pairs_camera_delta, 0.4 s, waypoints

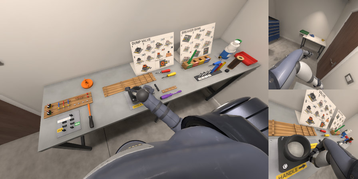R 77 40 757, 2 50 87, 39 -80 45, 0, tips 16 37 124, 16 57 126, 6 45 63, -10 43 56, -22 42 51. L -506 -1 181, -65 -15 74, 63 -65 42, 96, tips 15 12 123, 21 -106 124, 4 -106 125, -13 -107 122, -28 -104 102. Base. Head -22 57. Camera 1615, 0 -54 -84

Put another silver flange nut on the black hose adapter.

R: position x=+1 y=-1 z=+2 rotation rx=+0.1 ry=-0.1 rz=+0.3 grip=+1 thumb thumb_x=+1 thumb_y=+16 thumb_z=-6 index index_x=+3 index_y=-16 index_z=-6 middle middle_x=+0 middle_y=+0 middle_z=+0 ring ring_x=+0 ring_y=+0 ring_z=+0 little little_x=+1 little_y=-1 little_z=+0 | L: position x=+0 y=+0 z=+0 | base forward=+0 left=+0 turn_left=+0.0 | head pan=+0.1 tilt=-0.1
